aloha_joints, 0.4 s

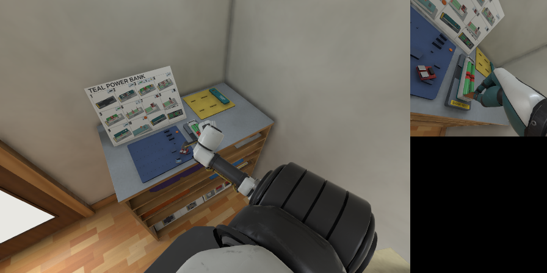R joints -6 28 106 -13 -66 37, 419 -460 905, 5 -33 -94, 87 -45 21, 0, tips 14 43 124, 17 52 126, 6 46 63, -10 43 56, -22 41 51. Torso joints 422. Base. Head -46 48. Camera 47 -62 1523, 46 -48 -75, -71 -70 0
[-0.113, 0.489, 1.847, -0.231, -1.147, 0.651, 0.00, 0.014, 0.043, 0.124, 0.017, 0.052, 0.126, 0.006, 0.046, 0.063, -0.010, 0.043, 0.056, -0.022, 0.041, 0.051, 0.422, 0.000, 0.000, 0.000, -0.796, 0.837]

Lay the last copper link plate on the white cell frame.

[-0.136, 0.546, 1.853, -0.126, -1.122, 0.711, 0.00, 0.023, 0.072, 0.110, 0.023, 0.022, 0.110, 0.006, 0.045, 0.063, -0.010, 0.043, 0.056, -0.021, 0.041, 0.051, 0.422, 0.000, 0.000, -0.001, -0.795, 0.837]
